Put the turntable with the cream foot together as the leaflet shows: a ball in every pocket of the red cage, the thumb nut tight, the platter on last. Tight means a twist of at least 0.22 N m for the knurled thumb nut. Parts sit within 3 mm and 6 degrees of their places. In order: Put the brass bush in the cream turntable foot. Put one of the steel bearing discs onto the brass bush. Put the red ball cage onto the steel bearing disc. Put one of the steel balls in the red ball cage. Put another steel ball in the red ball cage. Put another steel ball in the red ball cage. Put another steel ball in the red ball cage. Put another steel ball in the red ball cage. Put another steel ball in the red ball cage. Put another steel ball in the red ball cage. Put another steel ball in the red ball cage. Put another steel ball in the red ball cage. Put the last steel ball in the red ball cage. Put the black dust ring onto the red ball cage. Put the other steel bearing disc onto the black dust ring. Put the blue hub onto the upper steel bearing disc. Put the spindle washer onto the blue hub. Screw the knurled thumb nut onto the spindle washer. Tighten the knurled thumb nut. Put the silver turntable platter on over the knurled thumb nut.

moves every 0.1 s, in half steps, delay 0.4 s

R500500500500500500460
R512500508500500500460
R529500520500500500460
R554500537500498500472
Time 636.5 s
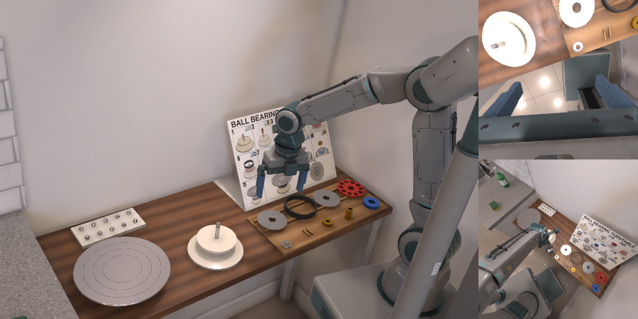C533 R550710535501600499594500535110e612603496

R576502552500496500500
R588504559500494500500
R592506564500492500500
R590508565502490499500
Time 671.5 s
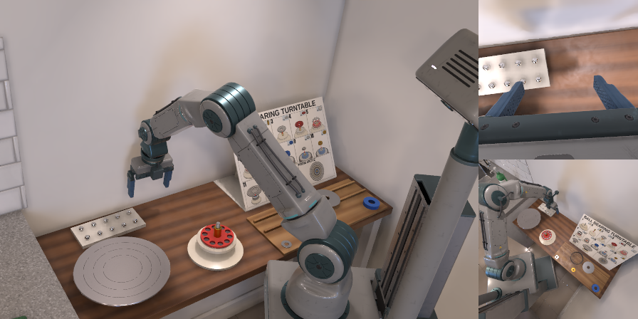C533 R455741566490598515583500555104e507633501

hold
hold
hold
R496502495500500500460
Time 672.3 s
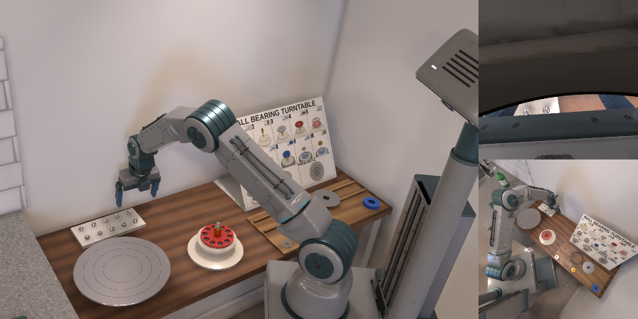C533 R447755571489598518583500555104e500646506

R490508483
R487518480
R484528479
R489534490
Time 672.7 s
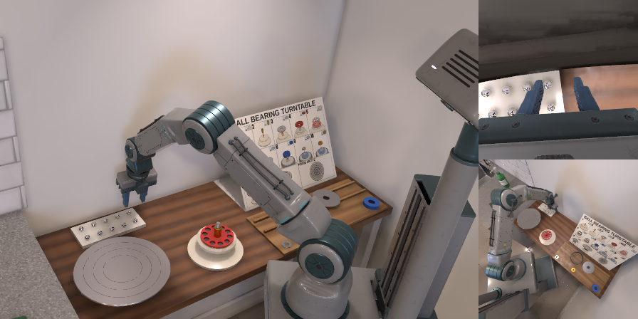C533 R446756568489598518583500555030e499646505

R495530498
R499518503
hold
hold
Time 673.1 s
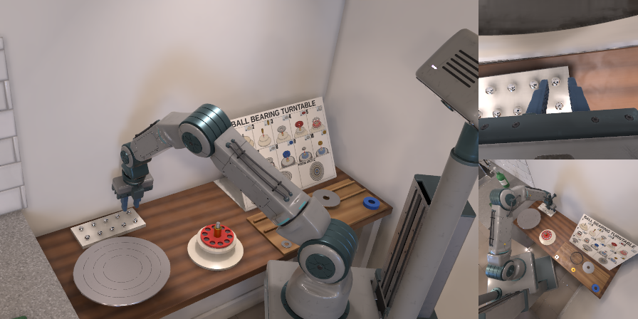C533 R443759565489598518583500555028e497648503

hold
R500498500500500500484
hold
hold
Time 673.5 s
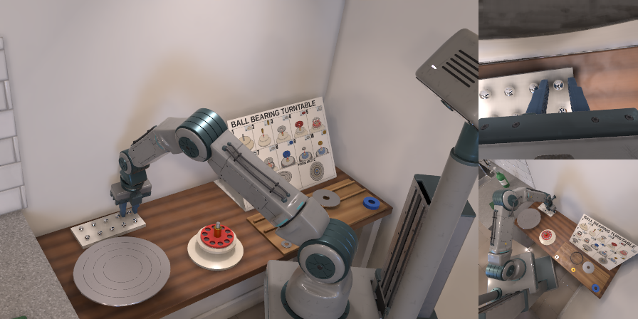C533 R442763564489598517583500555028e496650504

hold
R500490500
R500474500
R507450497
R521426488497500499500
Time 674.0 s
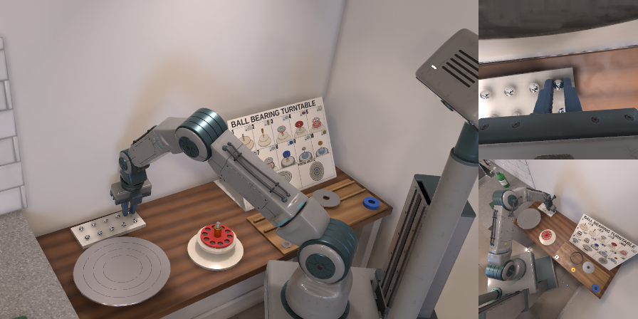C533 R442763564489598517583500555015e496650504

R540416478497500497500
R559424465494500496500
R575440456493500494500
R585454449490500493500
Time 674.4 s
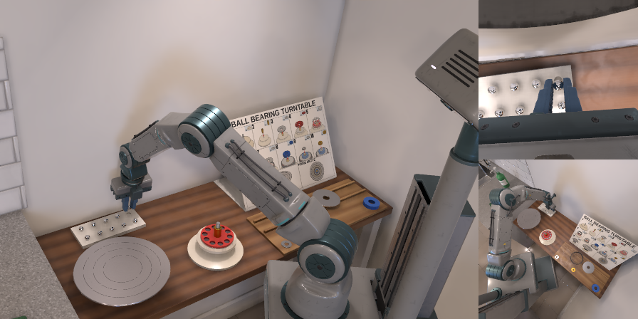C533 R443756564489598517583500555015e497647502

R592466446490500493500
R594476445490500493500
R596482444490500493500
R597486444490500493500
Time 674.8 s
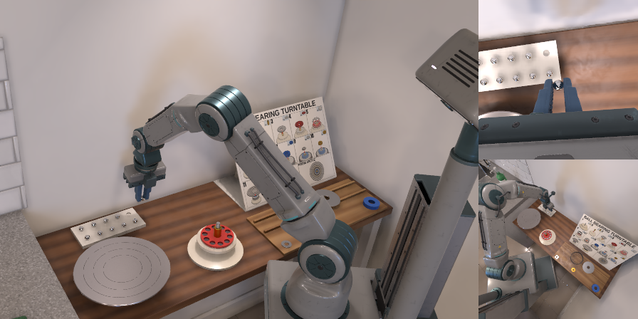C533 R456742557491599514583500555015e506632497

R597490444490500493500
R597494444490500493500
R596498446490500493500
R593500448493500494500
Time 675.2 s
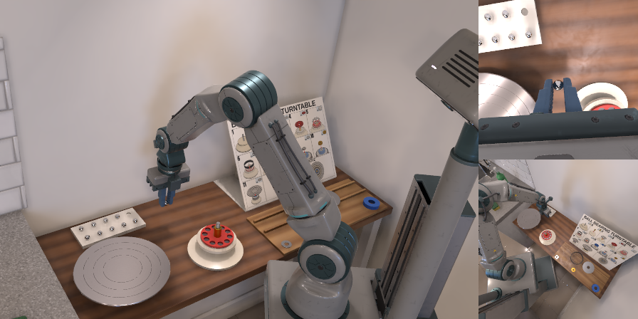C533 R477736544495600507583500555015e521617490

R577506457
R550516469
R526516484
R508510494
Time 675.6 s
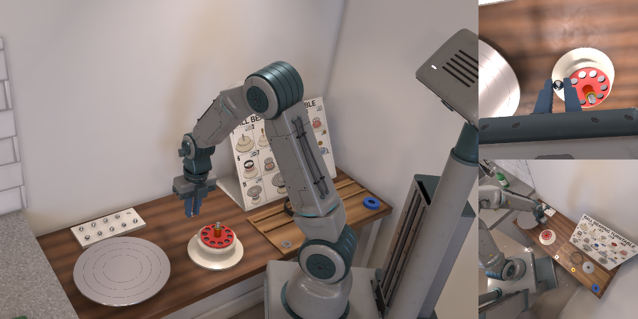C533 R497735533499600501583500555015e533610486

R502502499499500498500
hold
hold
R500518500
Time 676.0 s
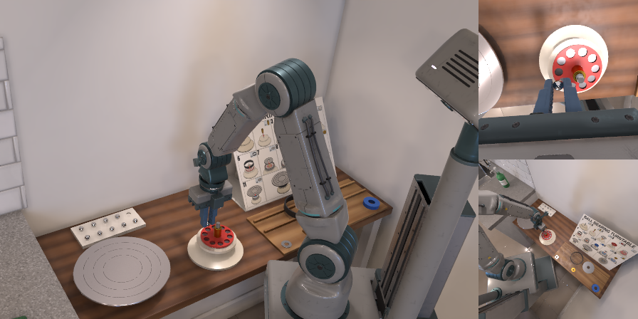C533 R504738529500600501583500556015e535608485

R500538500
R501554502
R501554502
R500540500
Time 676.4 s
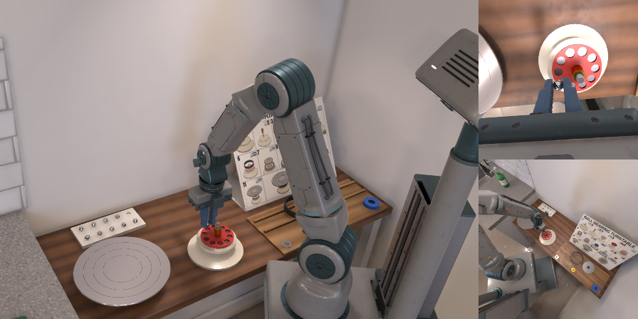C533 R504738529500600500583500556015e535608485

R500524500
R500512500
hold
R500500500
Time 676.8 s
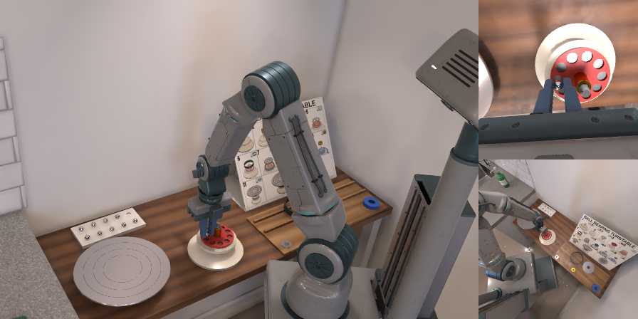C533 R504748529501600500583499555015e529613491

hold
R500500500500500500506
R500500500
R500496500
R500478500
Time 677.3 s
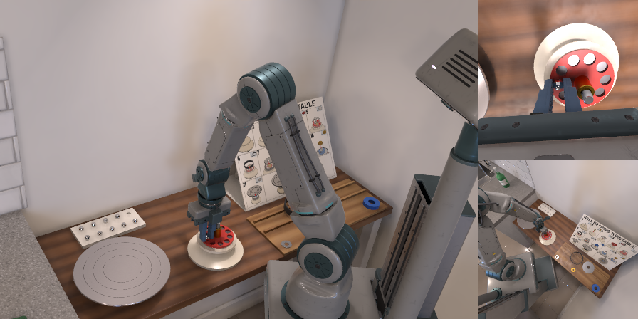C533 R504751529500600500583500555015e527614493

R500456500
R496438502
R486434504
R457448517501500502500
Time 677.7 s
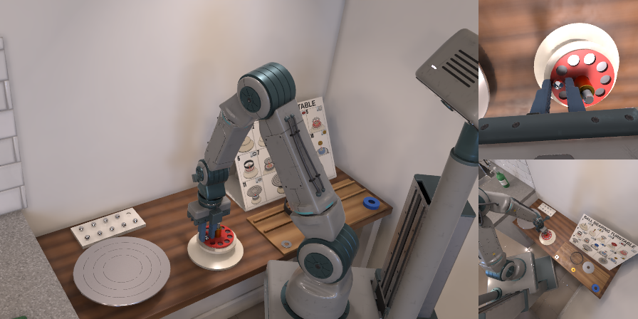C533 R504750529500600500583500556021e527614493

R428468530
R406488540503498503500
R399496543506498504500
R399500543510498507500
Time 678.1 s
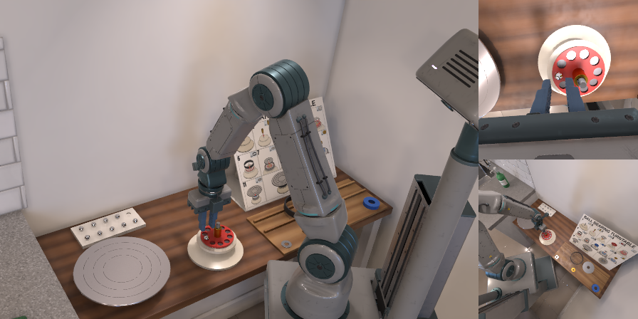C533 R502738529500600501583500555021e534609486

R397502544510498507500
R397506544510498507500
R398510545510498507500
R399514543510498507500
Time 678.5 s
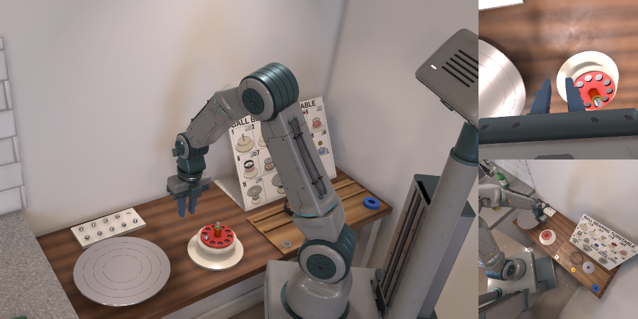C533 R486735536498600503583500556021e526613487

R399520543510498507500
R400530542510498507500
R406540540508498508500
R421558533507500506500
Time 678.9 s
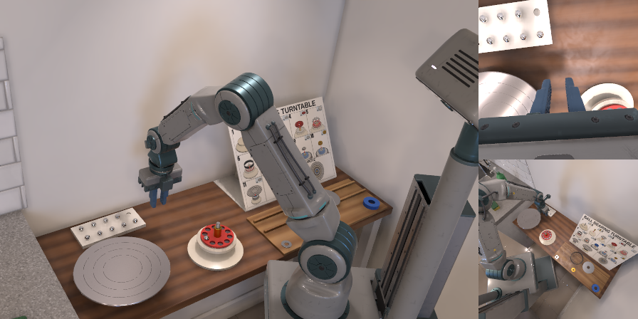C533 R465736545494599509582500557021e515622490

R438570528504500505500
R463568516503500503500
R486552508
R499530503
